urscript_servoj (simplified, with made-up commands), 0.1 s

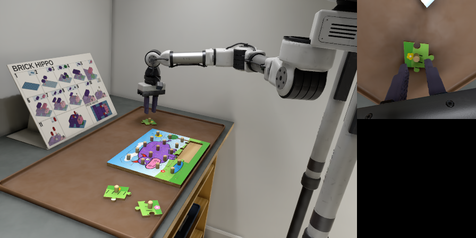R joints 62 90 -98 81 -89 82 -131, 789 -223 68, 0 0 -100, 50 87 0, 27. Torso joints 622. Base. Camera 273 839 482, 32 -88 -35, -92 -37 10
servoj([1.0855, 1.5720, -1.7035, 1.4092, -1.5524, 1.4393, -2.2949])
rq_move(193)
set_torso([0.622])
set_base([0.000, 0.000, 0.0000])

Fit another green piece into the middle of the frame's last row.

servoj([1.0824, 1.5564, -1.7172, 1.4039, -1.5666, 1.4232, -2.2942])
set_base([0.000, 0.000, 0.0001])
